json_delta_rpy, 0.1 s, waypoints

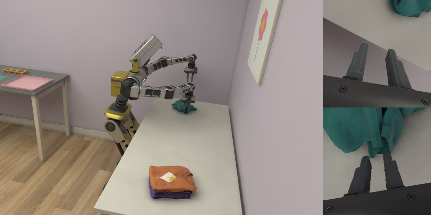R 458 174 833, -5 15 -99, 96 29 0, 20. L 445 427 1002, 0 -1 -100, -96 -28 0, 29. Base. Camera 530 -1844 1735, -13 90 -41, 98 18 8

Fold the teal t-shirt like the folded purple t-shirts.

{"right": {"position": {"x": -0.1, "y": 1.2, "z": -6.6}, "rotation": {"roll": 0.0, "pitch": -0.1, "yaw": 0.1}}, "left": {"position": {"x": 0.0, "y": -0.8, "z": 0.2}, "rotation": {"roll": 0.0, "pitch": 0.0, "yaw": 0.5}}, "base": {"forward": -0.1, "left": 0.0, "turn_left": 0.0}}
